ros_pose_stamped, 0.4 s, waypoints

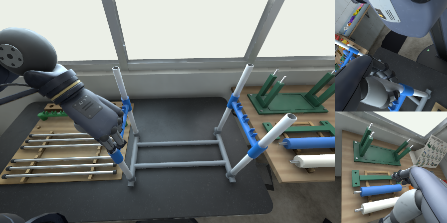R 378 -441 343, 0 0 -100, 88 -48 0, 96, tips 15 -12 123, 21 106 124, 4 106 125, -13 107 122, -28 104 102. L 275 166 303, 4 4 -100, 37 93 5, 12, tips 15 -32 125, 23 -58 124, 6 -60 124, -10 -43 56, -22 -42 51. Base. Head 6 49. Camera 125 6 611, 66 7 -75, 10 -100 0
right_pose: {position: {x: 0.3784, y: -0.4410, z: 0.3427}, orientation: {x: -0.861, y: -0.509, z: 0.000, w: 0.001}}
right_gripper: {position: 0.0960}
right_thumb: {thumb_x: 0.0149, thumb_y: -0.0120, thumb_z: 0.1231}
right_index: {index_x: 0.0211, index_y: 0.1056, index_z: 0.1242}
right_middle: {middle_x: 0.0040, middle_y: 0.1063, middle_z: 0.1253}
right_ring: {ring_x: -0.0125, ring_y: 0.1067, ring_z: 0.1216}
right_little: {little_x: -0.0281, little_y: 0.1044, little_z: 0.1022}
left_pose: {position: {x: 0.2754, y: 0.1660, z: 0.3034}, orientation: {x: 0.189, y: 0.981, z: 0.024, w: 0.017}}
left_gripper: {position: 0.0122}
left_thumb: {thumb_x: 0.0149, thumb_y: -0.0317, thumb_z: 0.1247}
left_index: {index_x: 0.0232, index_y: -0.0580, index_z: 0.1243}
left_middle: {middle_x: 0.0057, middle_y: -0.0598, middle_z: 0.1244}
left_ring: {ring_x: -0.0100, ring_y: -0.0429, ring_z: 0.0560}
left_little: {little_x: -0.0217, little_y: -0.0420, little_z: 0.0511}
base: {forward: 0.0000, left: 0.0000, turn_left: 0.000}
head: {pan: 0.098, tilt: 0.851}

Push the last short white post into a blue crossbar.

right_pose: {position: {x: 0.3806, y: -0.4398, z: 0.3432}, orientation: {x: -0.861, y: -0.509, z: 0.001, w: 0.001}}
left_pose: {position: {x: 0.2757, y: 0.1684, z: 0.3317}, orientation: {x: 0.191, y: 0.981, z: 0.024, w: 0.013}}
left_gripper: {position: 0.0175}
left_thumb: {thumb_x: 0.0149, thumb_y: -0.0283, thumb_z: 0.1248}
left_index: {index_x: 0.0235, index_y: -0.0613, index_z: 0.1247}
left_middle: {middle_x: 0.0057, middle_y: -0.0629, middle_z: 0.1241}
left_ring: {ring_x: -0.0101, ring_y: -0.0432, ring_z: 0.0558}
left_little: {little_x: -0.0209, little_y: -0.0412, little_z: 0.0510}
head: {pan: 0.100, tilt: 0.850}
